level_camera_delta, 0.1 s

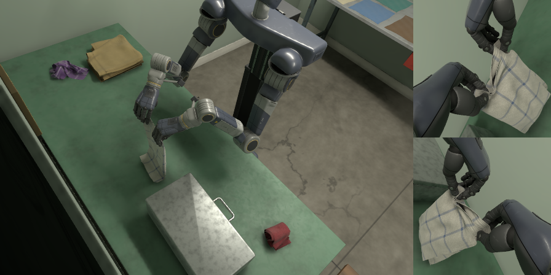R -152 972 786, -19 96 -22, -20 -25 -95, 0, tips 14 49 121, 20 58 126, 4 53 123, -13 50 122, -28 53 109. L -85 984 700, -25 96 -14, 97 25 1, 0, tips 17 -47 121, 20 -58 126, 4 -55 125, -13 -50 122, -28 -53 109. Base. Camera 2041, 8 80 59, 100 -10 0

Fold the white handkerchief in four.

R511511509499500502500t505518490i499481492m501496498r500500500l500501500 L510513508498500501501t502482491i500517493m501506497r500500500l501500500 B500500500
